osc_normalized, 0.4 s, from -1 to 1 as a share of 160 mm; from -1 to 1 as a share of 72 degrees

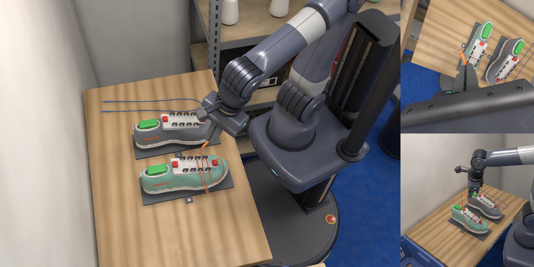R 384 36 317, 28 -8 -96, 39 -90 19, 2. Base. Camera 706 562 1239, -27 -49 -83, -88 48 0

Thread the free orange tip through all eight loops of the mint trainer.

[0.039, -0.099, -0.674, -0.119, 0.039, 0.428, 1.00, 0.000, 0.000, 0.000]
